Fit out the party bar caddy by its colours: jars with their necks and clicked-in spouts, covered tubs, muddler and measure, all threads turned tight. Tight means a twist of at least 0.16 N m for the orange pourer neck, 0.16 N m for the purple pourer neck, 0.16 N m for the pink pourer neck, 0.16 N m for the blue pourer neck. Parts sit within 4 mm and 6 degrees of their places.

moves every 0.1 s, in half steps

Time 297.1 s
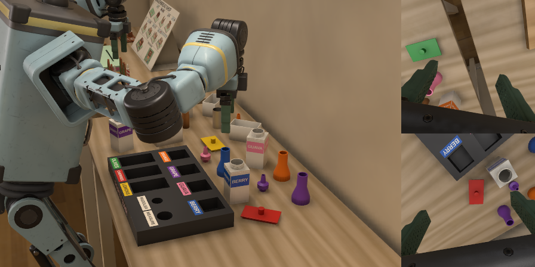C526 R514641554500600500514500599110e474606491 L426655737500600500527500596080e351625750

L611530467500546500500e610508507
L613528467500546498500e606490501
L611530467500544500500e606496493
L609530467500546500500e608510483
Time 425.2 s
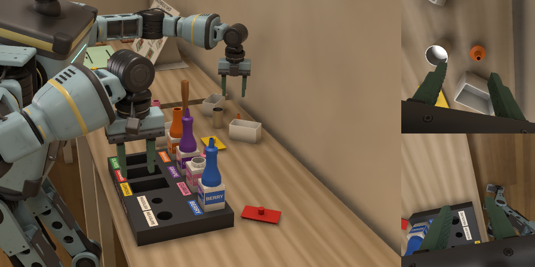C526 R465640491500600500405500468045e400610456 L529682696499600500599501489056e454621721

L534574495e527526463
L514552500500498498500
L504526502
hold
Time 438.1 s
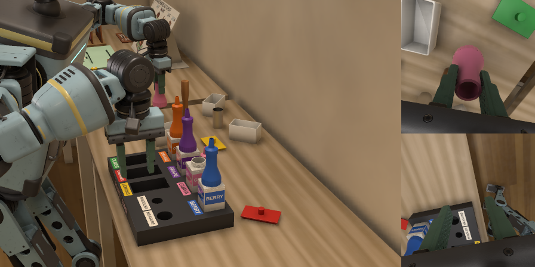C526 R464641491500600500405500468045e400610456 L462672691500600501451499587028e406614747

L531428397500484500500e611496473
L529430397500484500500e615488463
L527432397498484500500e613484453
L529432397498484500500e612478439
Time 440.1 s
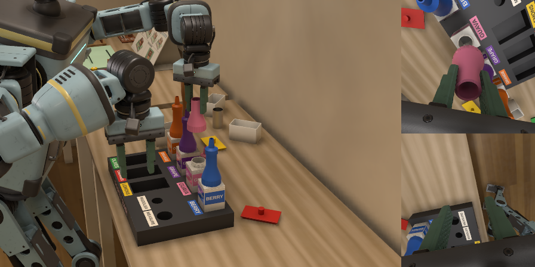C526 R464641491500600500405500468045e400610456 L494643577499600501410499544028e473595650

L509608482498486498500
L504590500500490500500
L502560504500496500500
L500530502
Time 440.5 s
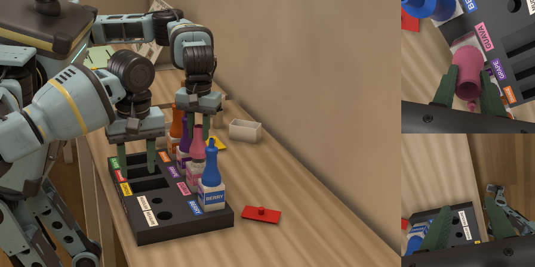C526 R465641491500600500405500468045e400610456 L495662574500600500407499538028e475605648

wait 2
L500500500
hold
L500504504
L502506506
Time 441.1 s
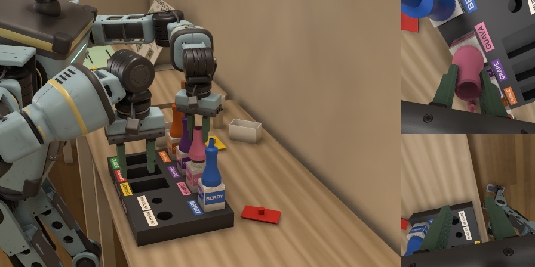C526 R464641491500600500405500468045e400610456 L495663575500600500407500538028e475606649

L502508506
L500508502
L500510500
L500510500
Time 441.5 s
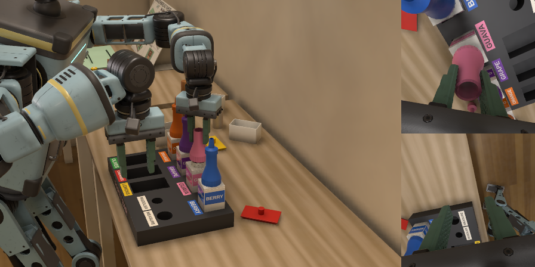C526 R464641491500600500405500468045e400610456 L495665575500600500407500538028e475607649

L500510500
L500508500
L500508500
L500510500
L500500500
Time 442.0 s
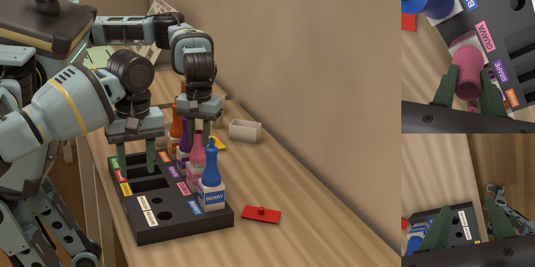C526 R464641491500600500405500468045e400610456 L495666575499600500407499538028e475608649

hold
hold
hold
hold
hold
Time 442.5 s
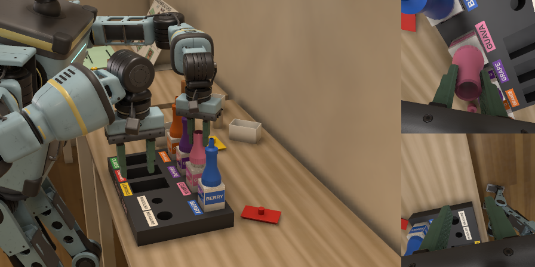C526 R464641491500600500405500468045e400610456 L495666575500600500407500538028e475608649

hold
L500496500
L500492500
L500492500
L500496500
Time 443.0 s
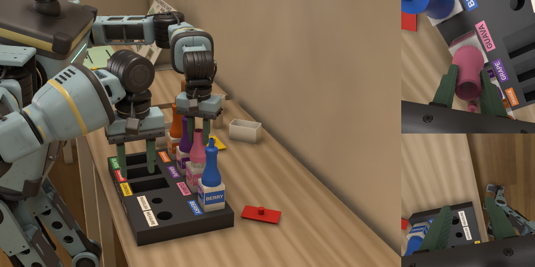C526 R464641491500600500405500468045e400610456 L495665575500600500407500538028e475607649

hold
L500504500
L500508500
L500510500
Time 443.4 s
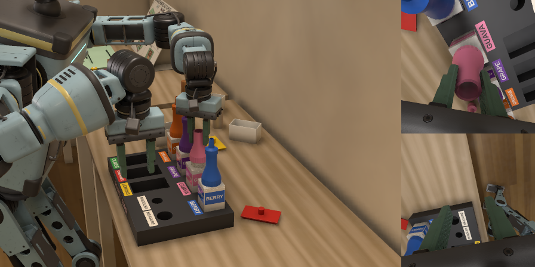C526 R464641491500600500405500468045e400610456 L495666575500600500407500538028e475608649

L500508500
L500508500
L500512500
L500500500
hold
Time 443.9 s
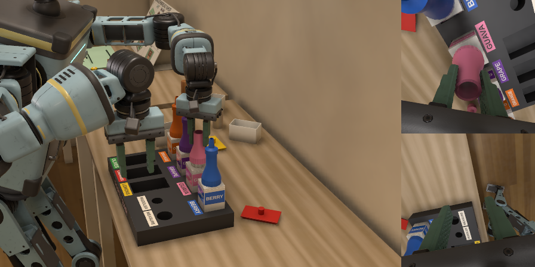C526 R464641491500600500405500468045e400610456 L495666575499600500407499538028e475608649

hold
hold
hold
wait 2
L500496500
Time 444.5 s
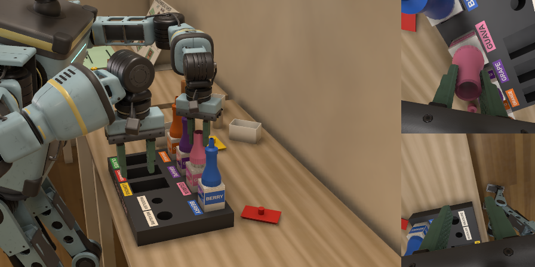C526 R465641491500600500405500468045e400610456 L495666575500600500407500538028e475608649

L500492500
L500492500498500498500
L502496500
L502500500
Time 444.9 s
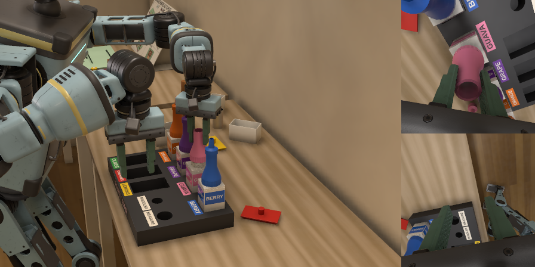C526 R464641491500600500405500468045e400610456 L495665575501600499407501538028e475607650

L502506500
L500508500
L500508500
L500508502
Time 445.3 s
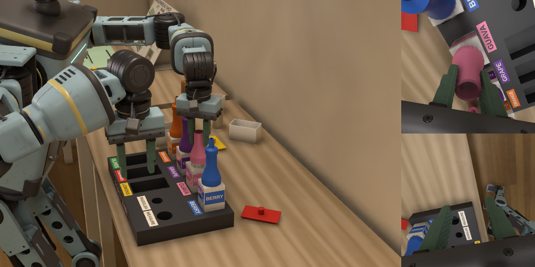C526 R464641491500600500405500468045e400610456 L495666575500600499407501538028e475608650

L500510502
L500512500
L500500500
hold
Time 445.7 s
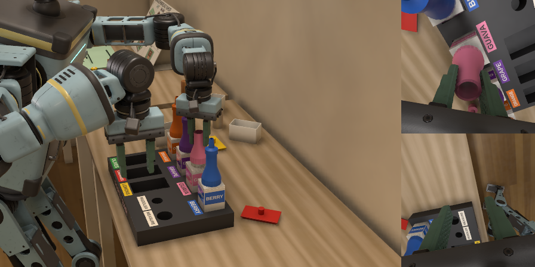C526 R464641491500600500405500468045e400610456 L495666575500600500407500538028e475608650

hold
hold
hold
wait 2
L502494500
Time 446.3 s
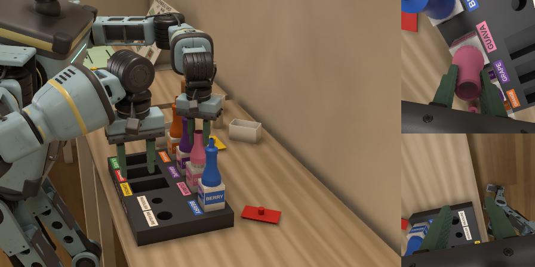C526 R464641491500600500405500468045e400610456 L495666575500600499407501538028e475608650

L500490500
hold
L496500498
L496504498
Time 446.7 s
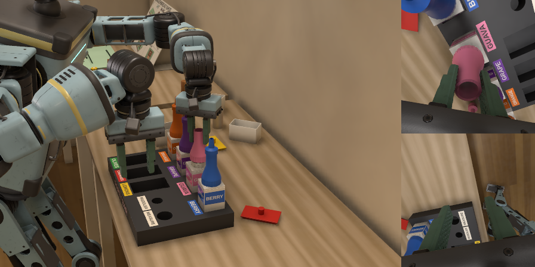C526 R464641491500600500405500468045e400610456 L495665575501600499407501538028e475608650

L498508500
L500510500
L500510500
L500508500
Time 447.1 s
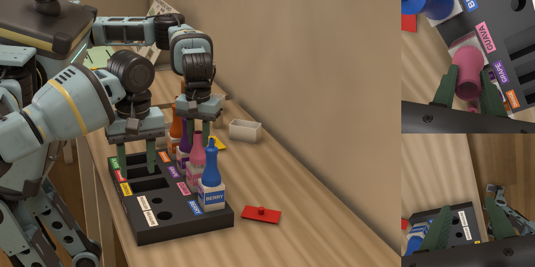C526 R464641491500600500405500468045e400610456 L495667575500600499407501538028e475609650

L500508500
hold
hold
L500502500502546500500
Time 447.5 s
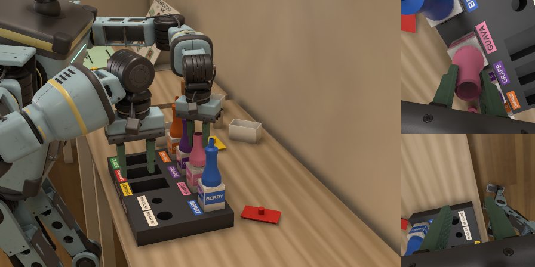C526 R464641491500600500405500468045e400610456 L495668575500600499407501538028e475609650

L500502500502592502500
L500502502502608502500e500500500
L500502502502608500500
L500502502502608500500
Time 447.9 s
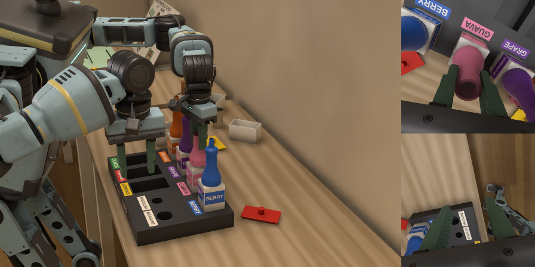C526 R464641491500600500405500468045e400610456 L495668575500600499457501590028e475610650

L500502502502610500500e500502500
L500502502502610500500
L500502502502610500500
L500502500502610500500e498500498
